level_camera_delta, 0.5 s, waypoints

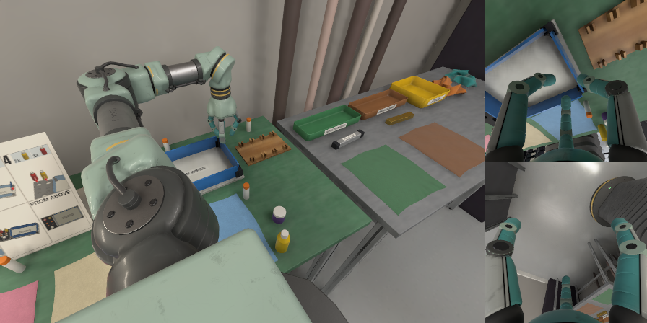R 462 278 -444, -1 100 -1, -47 0 88, 142, tips 0 -82 147, 71 41 147, -71 41 147. L -69 480 607, -1 100 0, 88 1 48, 40, tips 0 28 147, 24 -14 147, -24 -14 147. Base. Head 62 45. Camera 616, -1 71 70, 100 1 0

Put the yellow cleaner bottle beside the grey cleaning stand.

R484496492501500499500 L487495493500499500499t500500500i500500499m500500500 B414500499
